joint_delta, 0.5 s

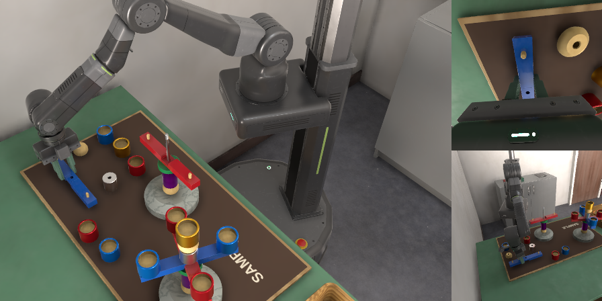R joints -16 66 57 10 59 74, 681 145 35, -7 14 -99, -90 -44 0, 27. Torso joints 489. Base. Camera 516 1183 1147, -19 -66 -73, -97 26 2

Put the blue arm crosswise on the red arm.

R486390517489596477473 B500500500
